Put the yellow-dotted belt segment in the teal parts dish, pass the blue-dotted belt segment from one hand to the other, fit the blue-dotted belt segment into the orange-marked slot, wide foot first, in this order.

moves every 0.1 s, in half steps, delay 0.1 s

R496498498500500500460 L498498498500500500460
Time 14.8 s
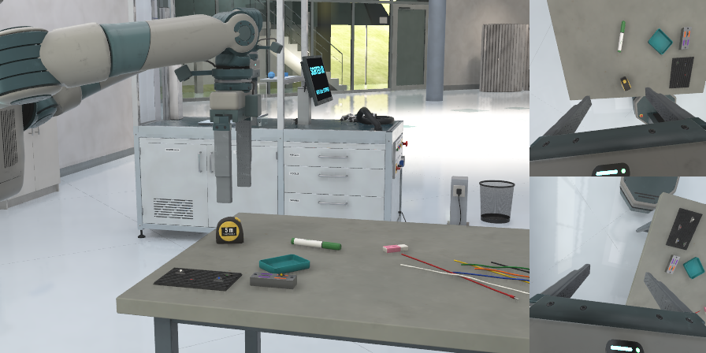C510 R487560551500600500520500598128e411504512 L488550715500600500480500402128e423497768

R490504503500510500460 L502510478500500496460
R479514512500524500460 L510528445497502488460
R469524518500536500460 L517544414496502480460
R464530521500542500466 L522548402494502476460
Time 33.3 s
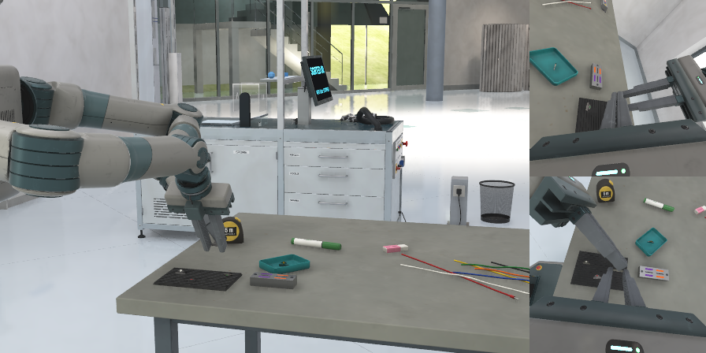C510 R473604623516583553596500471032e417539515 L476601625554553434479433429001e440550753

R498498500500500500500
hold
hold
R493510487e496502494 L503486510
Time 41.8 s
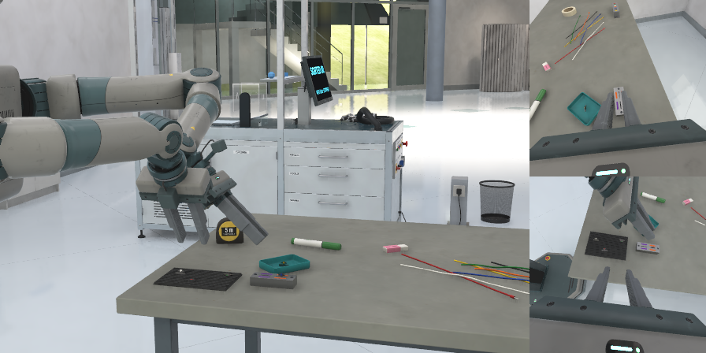C510 R464592593516583554596500471038e397531493 L498600623569569479471500404019e458525717

hold
hold
hold
hold
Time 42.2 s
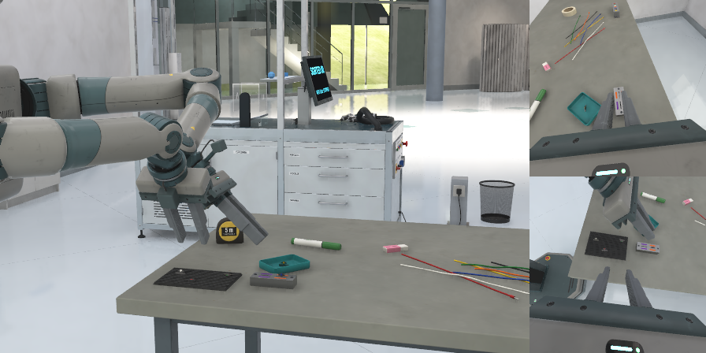C510 R464592593516583554596500471038e397531493 L498600623569569479471500404019e458525717

done
